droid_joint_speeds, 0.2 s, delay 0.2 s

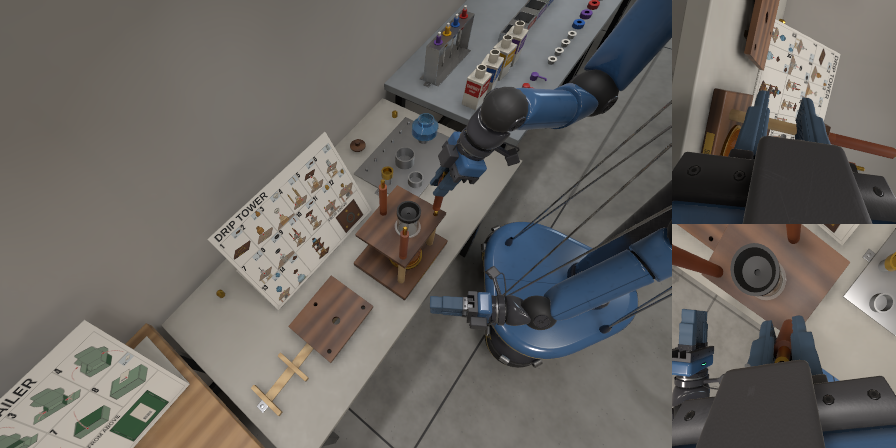R joints -40 22 99 -10 -99 22, 514 106 299, 38 10 -92, 25 -97 0, 18. L joints 27 -10 67 129 -36 -49, 497 316 101, 99 0 -13, 13 0 99, 30. Torso joints 763. Base. Camera 587 598 988, 18 -47 -86, -98 -15 -12

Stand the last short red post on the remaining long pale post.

[0.00, -0.04, -0.06, 0.00, 0.10, 0.02, 1.00, 0.00, 0.00, 0.00, 0.00, 0.00, 0.00, 0.68, 0.000, 0.000, 0.000, 0.00]
